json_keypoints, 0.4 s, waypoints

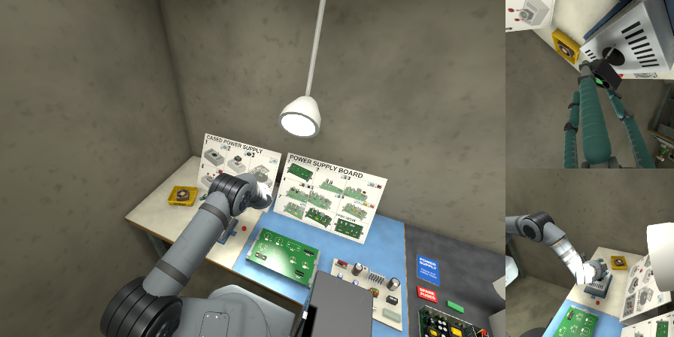R 412 -402 133, 81 -1 -59, -59 2 -81, 70. Base. Camera -25 91 888, 32 -69 -65, -91 -42 0
{"arm": {"points": [315.5, -400.8, 203.9, 439.0, -402.8, 169.6, 386.0, -401.3, 96.8]}, "base": [0.0, 0.0, 0.000]}

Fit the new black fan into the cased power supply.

{"arm": {"points": [315.3, -400.1, 197.5, 437.7, -402.5, 162.1, 387.2, -401.6, 92.2]}, "base": [-0.8, 0.0, 0.000]}
